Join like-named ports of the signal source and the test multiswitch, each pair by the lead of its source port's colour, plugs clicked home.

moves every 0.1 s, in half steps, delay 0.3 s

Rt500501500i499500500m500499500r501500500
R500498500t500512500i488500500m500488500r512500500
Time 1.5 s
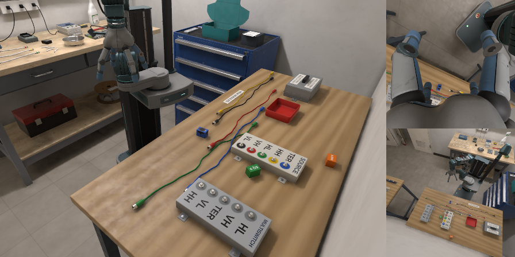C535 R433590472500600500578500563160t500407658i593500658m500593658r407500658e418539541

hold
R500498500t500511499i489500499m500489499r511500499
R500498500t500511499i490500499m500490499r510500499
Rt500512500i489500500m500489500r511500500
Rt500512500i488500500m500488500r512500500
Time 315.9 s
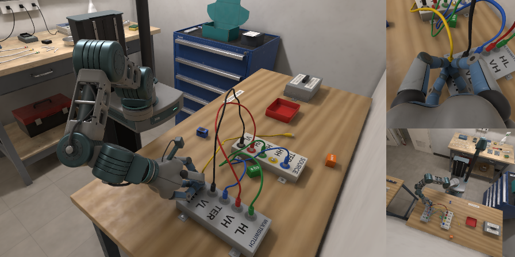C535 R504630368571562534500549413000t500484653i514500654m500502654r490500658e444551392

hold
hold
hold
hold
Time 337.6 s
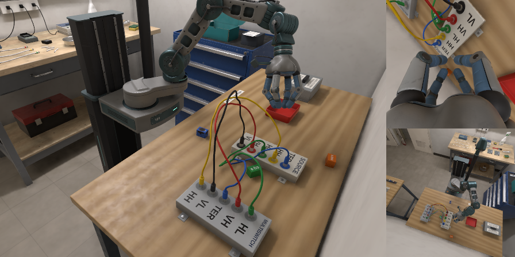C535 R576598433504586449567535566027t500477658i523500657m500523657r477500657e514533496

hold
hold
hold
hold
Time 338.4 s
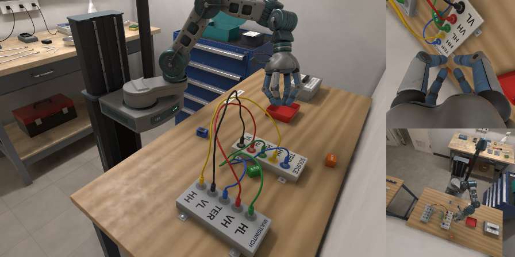C535 R576598433504586450566535566027t500477658i523500657m500523657r477500657e514533496

hold
hold
hold
hold
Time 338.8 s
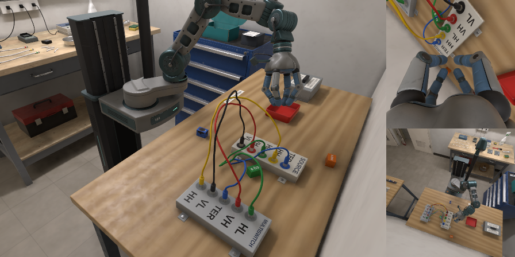C535 R576598433504586450566535566027t500477658i523500657m500523657r477500657e514533496

done
